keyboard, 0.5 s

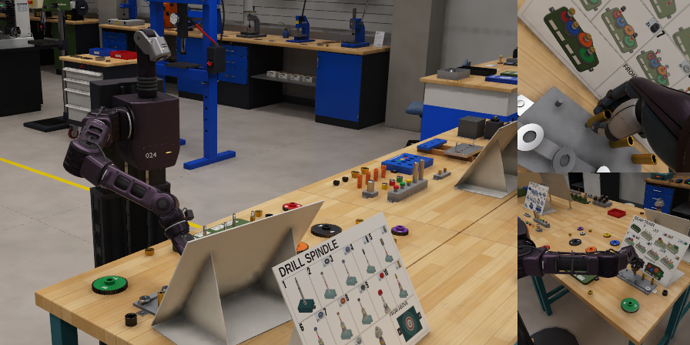R -149 760 1578, 0 100 0, 76 0 -65, 9, tips 13 29 104, 21 49 105, 5 50 105, -9 36 47, -18 35 43. Base. Camera 1671, 0 29 96, 100 -2 0

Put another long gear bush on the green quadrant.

> d4 r47 w17 q2 x9
